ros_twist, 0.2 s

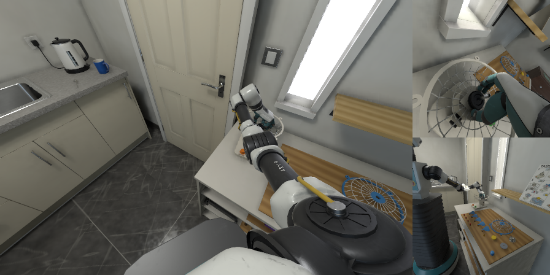R 472 -579 138, 0 0 -100, -63 -78 0, 48, tips 15 15 125, 24 78 126, 7 78 125, -10 41 61, -22 41 55. Base. Head -26 47. Camera 72 -40 705, 60 -30 -74, -44 -90 1

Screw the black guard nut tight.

twist: {linear: {x: 0.000, y: 0.000, z: 0.000}, angular: {x: 0.00, y: 0.00, z: 0.09}}
gripper: {position: 0.047}
thumb: {thumb_x: 0.000, thumb_y: 0.000, thumb_z: 0.000}
index: {index_x: 0.000, index_y: 0.000, index_z: 0.000}
middle: {middle_x: 0.000, middle_y: 0.000, middle_z: 0.000}
ring: {ring_x: 0.000, ring_y: 0.003, ring_z: 0.005}
little: {little_x: 0.005, little_y: -0.009, little_z: 0.011}
cmd_vel: {linear: {x: 0.000, y: 0.000}, angular: {z: 0.00}}
head: {pan: 0.00, tilt: 0.00}
